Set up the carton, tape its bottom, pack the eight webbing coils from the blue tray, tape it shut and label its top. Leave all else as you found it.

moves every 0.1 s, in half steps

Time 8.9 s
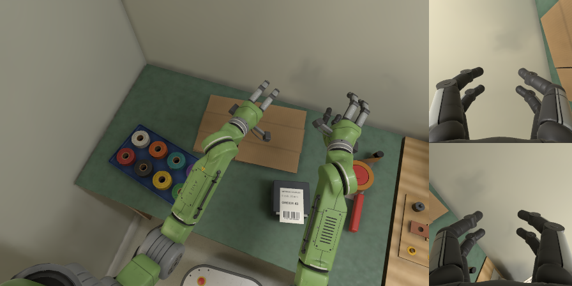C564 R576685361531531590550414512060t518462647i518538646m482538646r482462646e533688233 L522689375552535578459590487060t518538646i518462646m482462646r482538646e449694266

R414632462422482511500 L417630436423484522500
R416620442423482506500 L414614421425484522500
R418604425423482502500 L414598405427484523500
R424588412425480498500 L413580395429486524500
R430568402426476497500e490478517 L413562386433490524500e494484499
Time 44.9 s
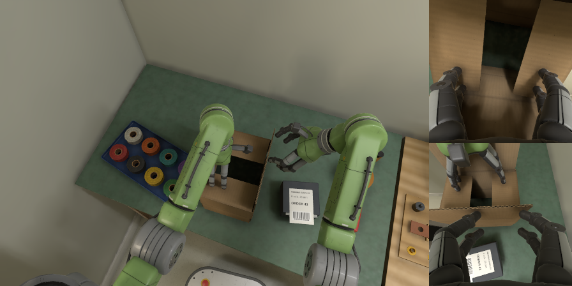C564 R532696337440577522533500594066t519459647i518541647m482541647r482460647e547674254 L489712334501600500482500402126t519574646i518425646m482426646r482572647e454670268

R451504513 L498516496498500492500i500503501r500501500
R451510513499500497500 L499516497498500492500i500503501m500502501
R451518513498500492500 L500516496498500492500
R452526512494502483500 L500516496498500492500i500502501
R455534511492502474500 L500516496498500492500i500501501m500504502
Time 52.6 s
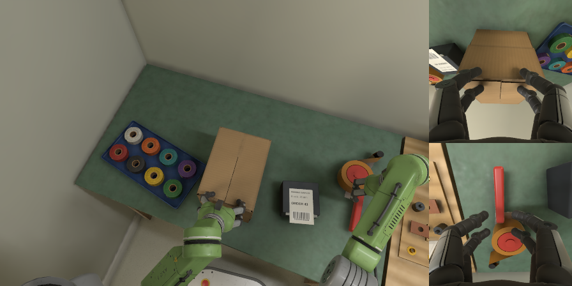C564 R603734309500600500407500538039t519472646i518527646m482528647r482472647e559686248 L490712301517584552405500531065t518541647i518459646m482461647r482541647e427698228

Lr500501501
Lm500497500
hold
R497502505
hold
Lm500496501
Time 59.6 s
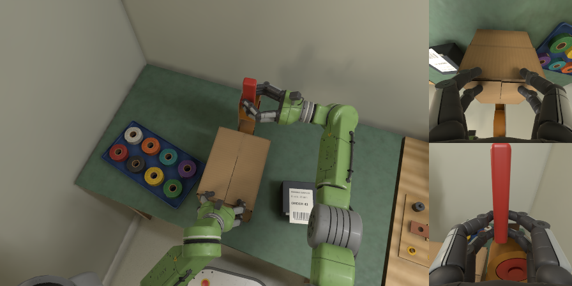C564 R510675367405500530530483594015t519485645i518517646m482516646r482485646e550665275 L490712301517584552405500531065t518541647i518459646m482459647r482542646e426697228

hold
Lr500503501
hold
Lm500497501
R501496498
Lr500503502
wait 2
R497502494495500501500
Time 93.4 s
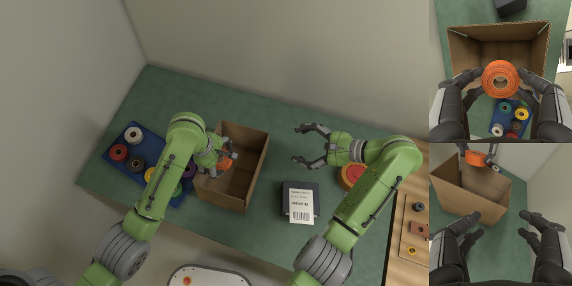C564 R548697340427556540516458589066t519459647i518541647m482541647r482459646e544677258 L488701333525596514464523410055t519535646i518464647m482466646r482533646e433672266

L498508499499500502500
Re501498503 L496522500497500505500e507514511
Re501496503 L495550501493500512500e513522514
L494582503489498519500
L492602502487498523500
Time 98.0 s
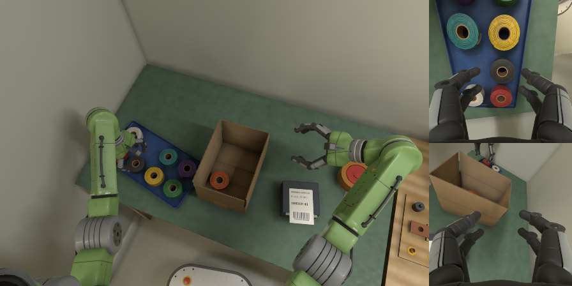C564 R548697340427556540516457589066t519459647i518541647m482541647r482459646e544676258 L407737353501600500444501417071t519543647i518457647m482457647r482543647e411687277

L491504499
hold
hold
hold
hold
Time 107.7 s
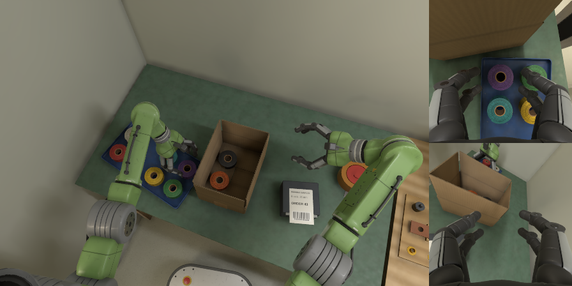C564 R548697340427556540516458589066t519459647i518541647m482541647r482459646e544676258 L455738346531593478443500418071t519544646i518457647m482457646r482543646e422677284

hold
hold
hold
hold
L498510496
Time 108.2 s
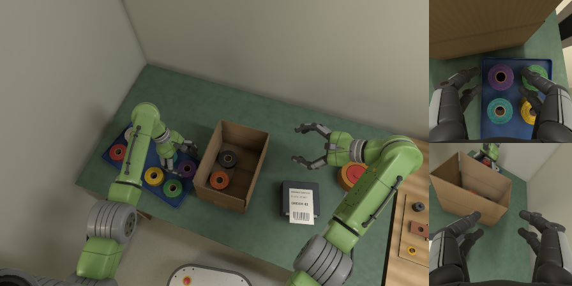C564 R548697340427556540516458589066t519459647i518541647m482541647r482459646e544676258 L455738347531593479443500418071t519544646i518457647m482457646r482543646e422678284

L498524496
L496542495
L498552496501500498500
L498552496
L497542498
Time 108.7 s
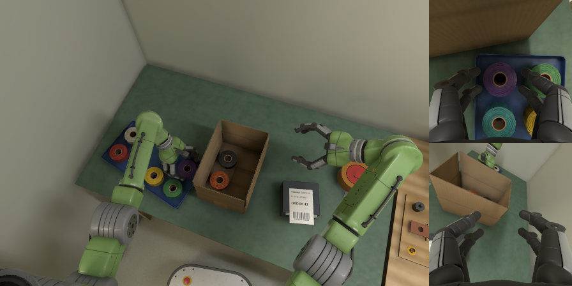C564 R548697340427556540516457589066t519459647i518541647m482541647r482459646e544676258 L455750346531593478443500418071t519544646i518457647m482457646r482543646e422683284

L497528498
L499518497
L499508497
hold
hold
Lt500494500i500506500m500506500r500494500
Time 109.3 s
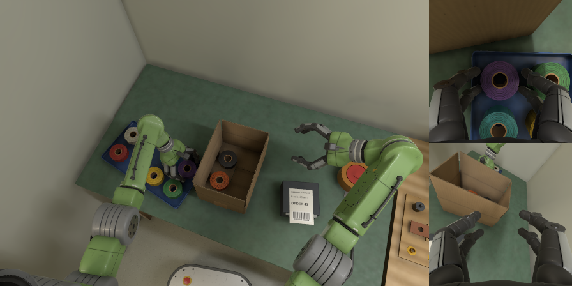C564 R548697340427556540516457589066t519459647i518541647m482541647r482459646e544676258 L454753346531593479443500418071t519544646i518457647m482457646r482543646e422685284

Lt500488500i500511500m500512500r500489500
Lt500488500i500512500r500488500
Lt500498500i500504500m500503500r500496500
Lt500495499i500509498m500507499r500494499
Lt500490498i500516497m500514497r500488498
L499490497i500517497m500515497r500486497
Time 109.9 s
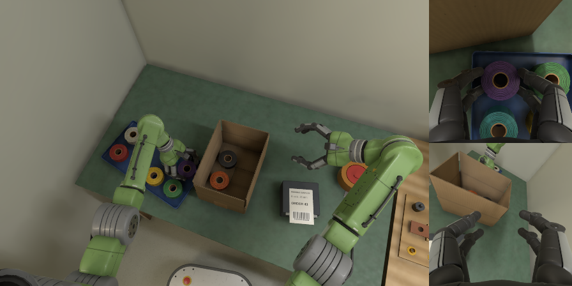C564 R548697340427556540516457589066t519459647i518541647m482541647r482459646e544676258 L455753346531593479443500418058t519537646i518463647m482465646r482535646e422685284

L498476499
L499450497t499489498i500515497m500513498
L503418495501498498500
L510392494504494498500
L516378493505490496500
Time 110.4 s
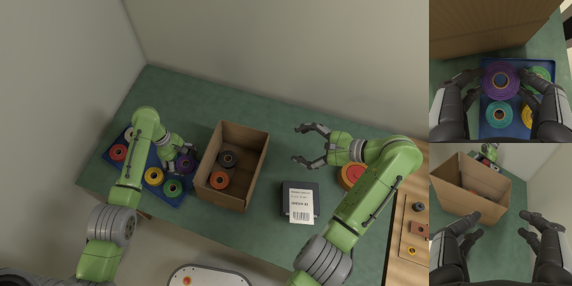C564 R548697340427556540516458589066t519459647i518541647m482541647r482459646e544676258 L456738346532593481445502416057t518536646i518464646m482466646r482534646e422678281

L520370493506488494500
L522368494507488492500e502458489
L534378489508486491500
L552396482511484493500
L578426469513486494500
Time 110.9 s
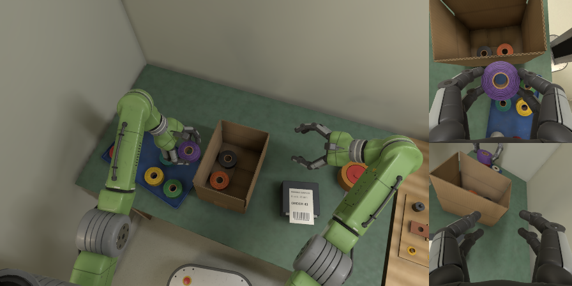C564 R548697340427556540516458589066t519459647i518541647m482541647r482459646e544676258 L465706344539592493457512411057t518536646i518464646m482466646r482534646e423668275

L600458454510490494500
L614482446509494496500
L616492442509496496500
L599498448506496497500
L570498462504498498500
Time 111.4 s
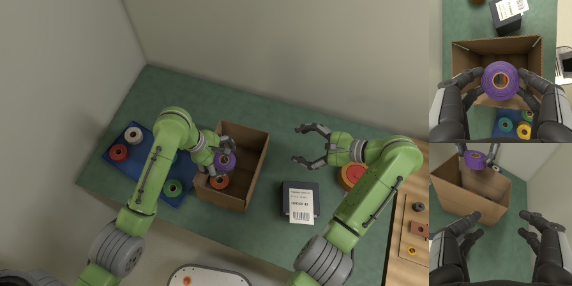C564 R548697340427556540516458589066t519459647i518541647m482541647r482459646e544676258 L493701331542591504463521410057t518536646i518464646m482466646r482534646e430672266

L541498477
L515498490501500498500
hold
hold
hold
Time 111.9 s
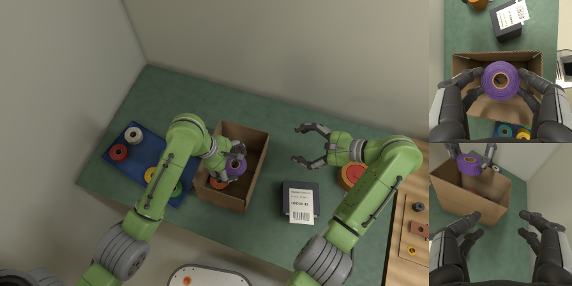C564 R548697340427556540516458589066t519459647i518541647m482541647r482459646e544676258 L499701329542590505463522410057t518536646i518464646m482466646r482534646e432672265

Re501498503 L499516497497500501500e503512506
L502536497492500502500
L506568497486500504500
L509594496483500506500
L510608494482500508500
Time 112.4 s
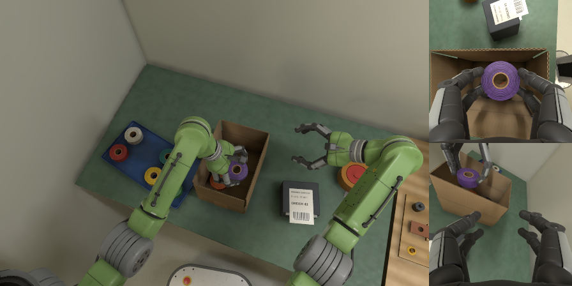C564 R548697340427556540516458589066t519459647i518541647m482541647r482459646e544676258 L500714328539592497463513408057t518536646i518464646m482466646r482534646e434676268

L507608492484500507500
L503604490488500505500
L500600488491500504500
L497588489495500501500
L497576494
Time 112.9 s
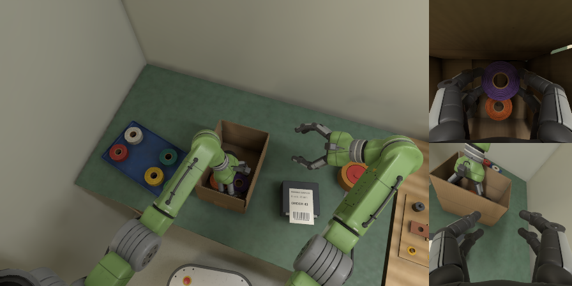C564 R548697340427556540516457589066t519459647i518541647m482541647r482459646e544676258 L502739326535593486462500407057t518536646i518464646m482466646r482534646e436684270

L497560498
L498544499500500500500
L497526498
L499512497
L497504498
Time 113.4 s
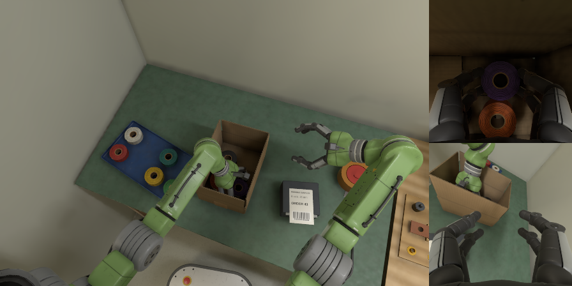C564 R548697340427556540516458589066t519459647i518541647m482541647r482459646e544676258 L502752326535593485462500407057t518536646i518464646m482466646r482534646e436688271

hold
L498498499
hold
Lt500492498i499511498m499510498r499490498
L497496498t500497500i500504500m500503500r500497500
L497494498t500501500i500499500m500499500r500501500
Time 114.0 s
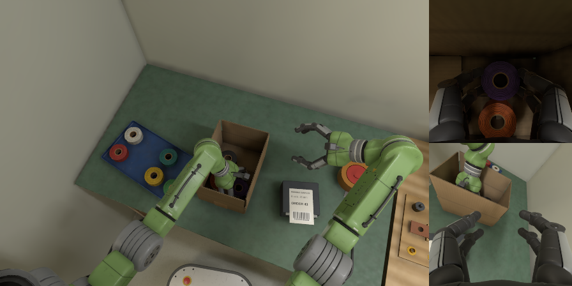C564 R548697340427556540516458589066t519459647i518541647m482541647r482459646e544676258 L502752326535593486462500407058t518537646i518463647m482465646r482535646e436688271

L497492498t500501500i500499500m500499500r500501500
L498490499t500502500i500498500m500498500r500502500
L498480499t500502500i500498500m500498500r500502500
L498464499t500506500i500494500m500493500r500507500
L498434499503500499500t500505500i500495500m500493500
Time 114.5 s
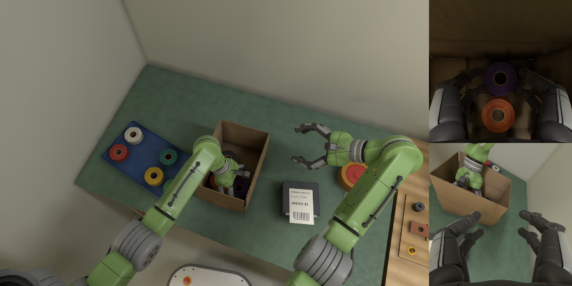C564 R548697340427556540516458589066t519459647i518541647m482541647r482459646e544676258 L502746326535593486462500407067t518542646i518459647m482460646r482540646e436686271

L497408501504500498500t500503500
L495386504506500497500
L492378507512500495500
L489374507517500494500
L482378503518500492500
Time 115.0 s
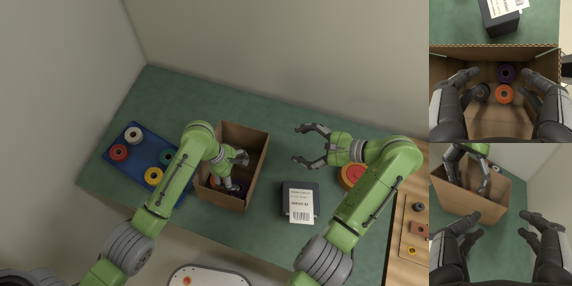C564 R548697340427556540516458589066t519459647i518541647m482541647r482459646e544676258 L500716328539592497463513408071t518544646i518457647m482457646r482543646e434677268

L469390494518500492500
L450412483517502491500
L422450471509504492500
L397488466504504493500
L385518475499506495500
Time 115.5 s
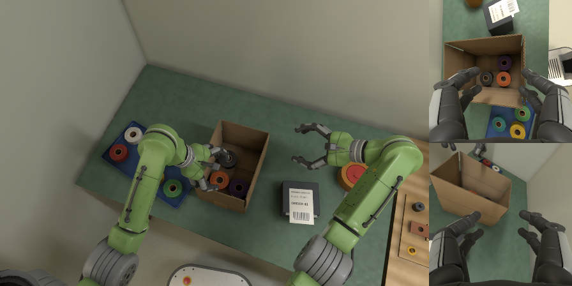C564 R548697340427556540516458589066t519459647i518541647m482541647r482459646e544676258 L482701323546588506463525411071t518544646i518457647m482457646r482543646e424679258

L385538492497508498500
L394558513492508502500
L402574527490510506500
L411586534488512509500
L419594529487514511500
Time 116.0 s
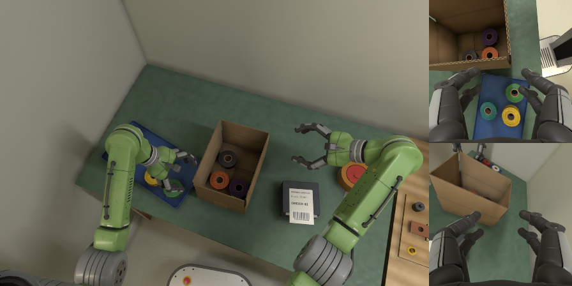C564 R548697340427556540516458589066t519459647i518541647m482541647r482459646e544676258 L457718328544590494454517413071t518544646i518457647m482457646r482543646e417683257

L424596516485514514500
L429594503483516518500
L446574494486514517500
L464548491491508511500
L482522492496504507500
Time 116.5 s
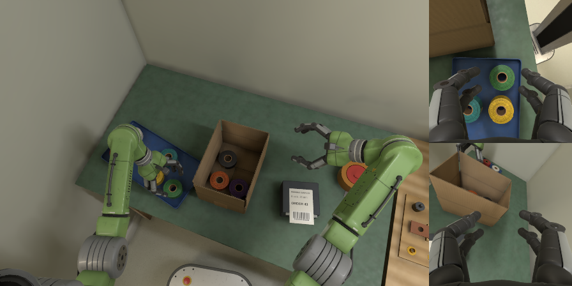C564 R548697340427556540516457589066t519459647i518541647m482541647r482459646e544676258 L442738328532592479444501417071t518544646i518457647m482457646r482543646e416687264

hold
L499500497
hold
L498502499
L498510499
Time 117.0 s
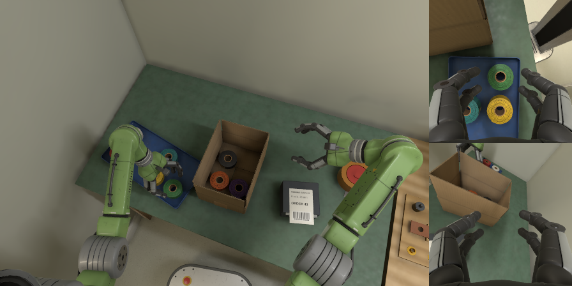C564 R548697340427556540516457589066t519459647i518541647m482541647r482459646e544676258 L442738328531593479443500418071t518544646i518457647m482457646r482543646e416687264

L499524497
L498542496
L496552495
L498552496
L499542497
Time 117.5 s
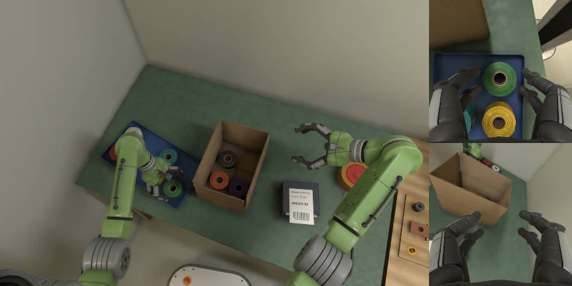C564 R548697340427556540516457589066t519459647i518541647m482541647r482459646e544676258 L442750328531593478443500418071t518544646i518457647m482457646r482543646e416693264

L498528499
L498518499
hold
L498502496
L498500496r500502500
hold
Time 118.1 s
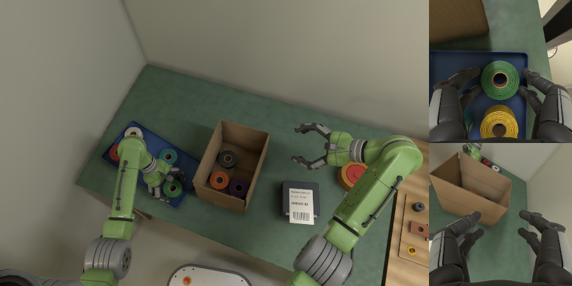C564 R548697340427556540516458589066t519459647i518541647m482541647r482459646e544676258 L442753328531593479443500418071t518544646i518457647m482457646r482541646e416695264

Lt500497500i500503500m500503500r500498500
Lt500491500i500508500m500509500r500492500
Lt500488500i500512500m500512500r500489500
Lt500498500i500503500m500503500r500497500
Lt500496499i500508499m500506499r500493499
Lt500491498i500515497m500512498r500488498
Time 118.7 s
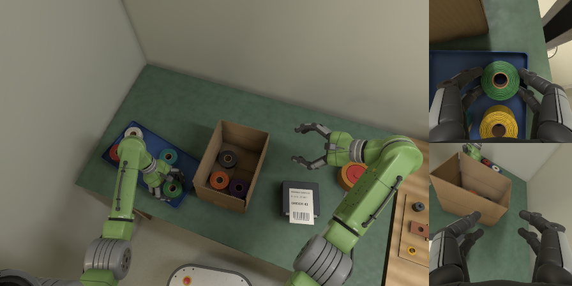C564 R548697340427556540516457589066t519459647i518541647m482541647r482459646e544676258 L442753327531593479443500418059t518537646i518462647m482464646r482535646e416695264

L498496499t500488498i500518497m500515497r500484497
L498484499
L500466500
L508436507501498498500m500513498
L517412514502496497500
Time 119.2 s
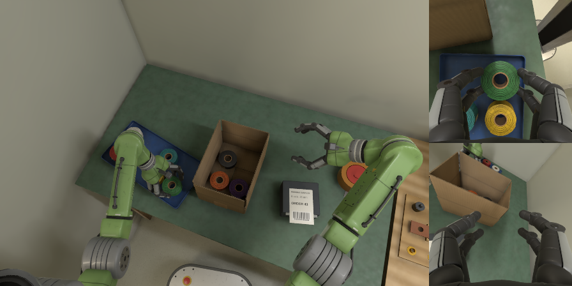C564 R548697340427556540516457589066t519459647i518541647m482541647r482459646e544676258 L443744329531593480444501417057t519536646i518463646m482465646r482534646e416691264

L529398530503492495500
L540392543503488495500
L548392553506486494500
L552394553506486494500
L560398553506488494500
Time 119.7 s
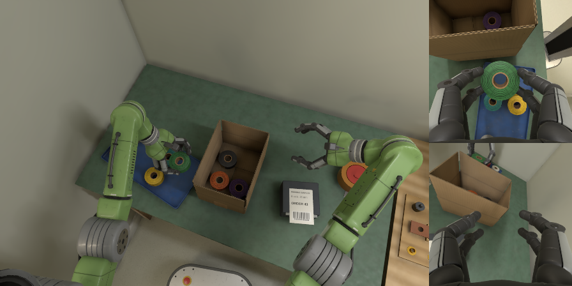C564 R548697340427556540516458589066t519459647i518541647m482541647r482459646e544676258 L453719340537592486453506412057t519536646i518463646m482465646r482534646e419677273

L570406552506488494500
L586422543505488496500
L601442533504490498500
L616462518504494500500
L625480507504494500500
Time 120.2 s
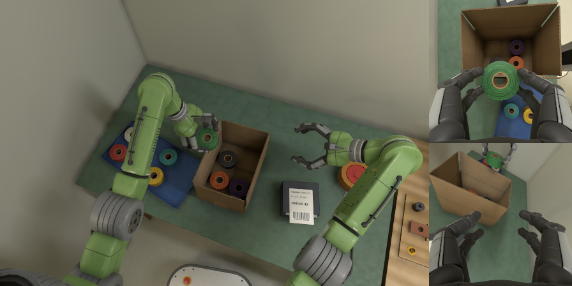C564 R548697340427556540516457589066t519459647i518541647m482541647r482459646e544676258 L481701351539592493461510409057t519536646i518463646m482465646r482534646e430665285

L629492496
L623498490502498501500
L594502489502498501500
L562502492
L528502495
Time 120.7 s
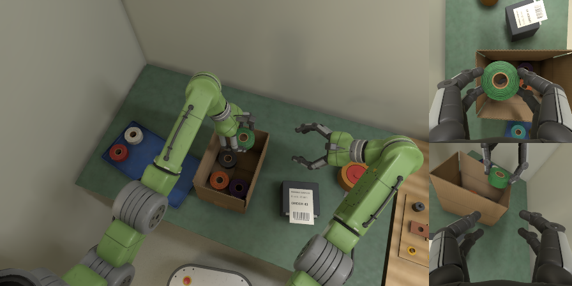C564 R549697340427556540516457589066t519459647i518541647m482541647r482459646e544676258 L507700350538592494462510408057t519536646i518463646m482465646r482534646e443662288

hold
hold
hold
hold
hold
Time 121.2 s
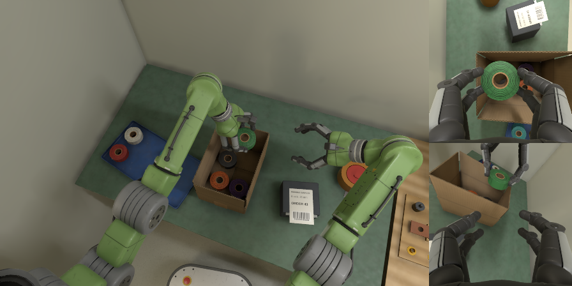C564 R548697340427556540516457589066t519459647i518541647m482541647r482459646e544676258 L507700350539592495463510408057t519536646i518463646m482465646r482534646e444662288

L499500497
Le508530514
hold
L497498498
Le508528514
Le508528514
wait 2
L498514496499500502500
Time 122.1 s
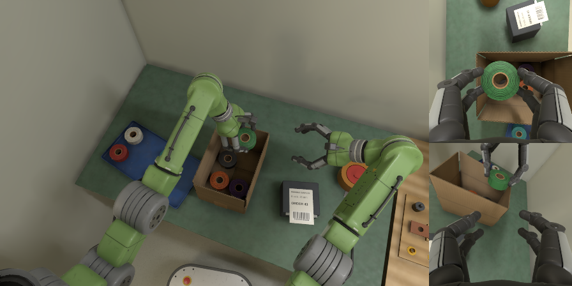C564 R548697340427556540516458589066t519459647i518541647m482541647r482459646e544676258 L507701350539592495463511408057t519536646i518463646m482465646r482534646e444662288

L500536493497500501500
L504568489495500501500
L506594485492500502500
L506610485491500504500
L506610490492500502500
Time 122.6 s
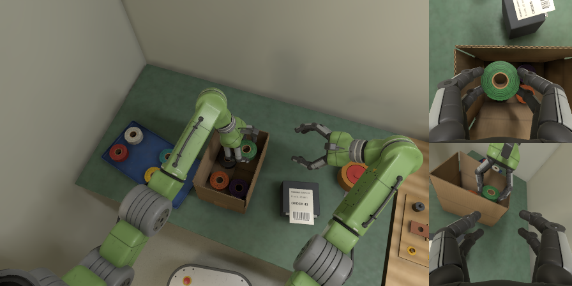C564 R548697340427556540516457589066t519459647i518541647m482541647r482459646e544676258 L509720347536593489462504407057t519536646i518463646m482465646r482534646e445670288

L506604494495500501500
L503598495496500502500
L499588497
L498578499
L498558499
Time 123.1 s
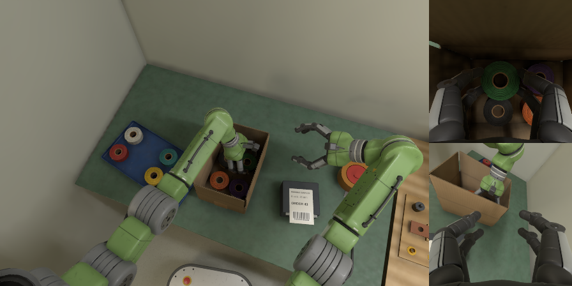C564 R548697340427556540516457589066t519459647i518541647m482541647r482459646e544676258 L510745347535593486462500408057t519536646i518463646m482465646r482534646e447678290

L497542498
L497526498
L497514498
hold
hold
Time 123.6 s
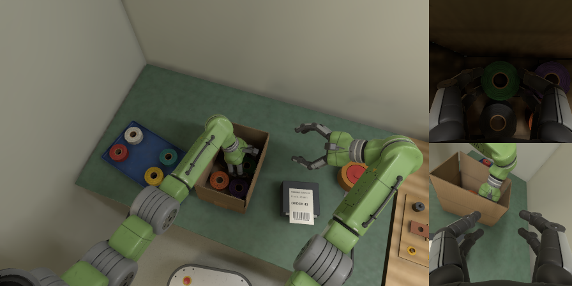C564 R548697340427556540516457589066t519459647i518541647m482541647r482459646e544676258 L510753347535593486462500407057t519536646i518463646m482465646r482534646e447680291

hold
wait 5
L498496496t500495499i500508499m500506499r500493499
L498492496t500499500i500501500m500501500r500499500
L497492498t500501500i500499500m500499500r500501500
L498490499t500502500i500499500m500498500r500502500
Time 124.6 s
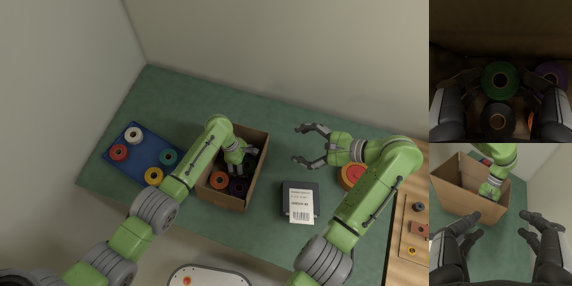C564 R548697340427556540516457589066t519459647i518541647m482541647r482459646e544676258 L510752346535593486462500407060t519538646i518462646m482464646r482535646e447680290

L498478499t500502500i500498500m500498500r500502500
L497460498t500503500i500497500m500497500r500503500
L495430497t500506500i500494500m500493500r500508500e497486498
L495404497t500504500i500496500m500494500r500507500
L494384499504500498500
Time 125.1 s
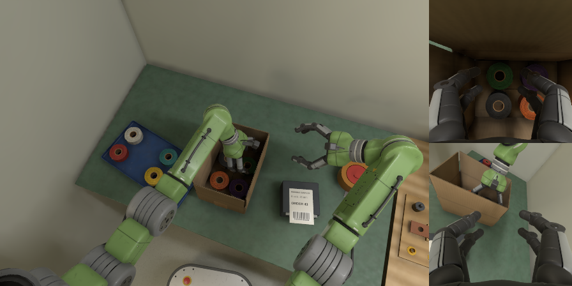C564 R548697340427556540516458589066t519459647i518541647m482541647r482459646e544676258 L510735347535593487462501407070t519543646i518457646m482458646r482542646e446677289

L488376500506500497500
L487370506508500498500
L484372512508500498500
L467394518507502500500
L446422522506504501500
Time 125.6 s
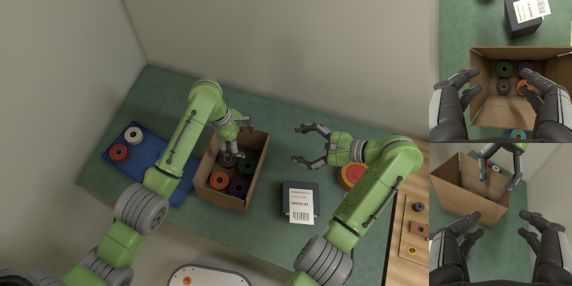C564 R548697340427556540516458589066t519459647i518541647m482541647r482459646e544676258 L504705350537593494462509408070t519543646i518457646m482457646r482543646e444665288

L416460530505506507500
L392494535503506511500
L380516537502506513500
L380524537502506513500e460510518
L381532535502506513500
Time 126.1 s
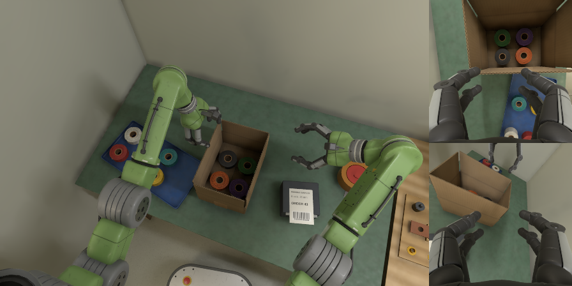C564 R548697340427556540516457589066t519459647i518541647m482541647r482459646e544676258 L479705359529596495457508410070t519543646i518457646m482457646r482543646e434663291

L383538534503506515500
L383542534503506515500
L386546534504506514500
L386550534503506511500
L388550535505506512500
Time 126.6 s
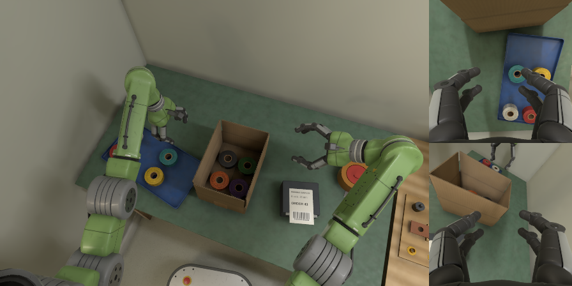C564 R548697340427556540516457589066t519459647i518541647m482541647r482459646e544676258 L446718370517598496451504413070t519543646i518457646m482457646r482543646e424668296

L386552534505506512500
L387552532505506512500
L388548535505506512500
L388546535505504512500
L388544535506504513500
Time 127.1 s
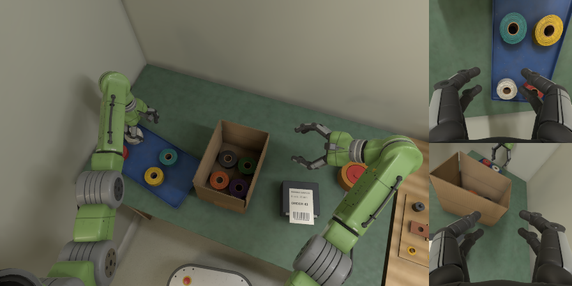C564 R548697340427556540516457589066t519459647i518541647m482541647r482459646e544676258 L416732379507600497446502416070t519543646i518457646m482457646r482543646e414672303

L394542532506506513500
L416532526506504510500
L444518516503502506500
L473506507502502504500
hold
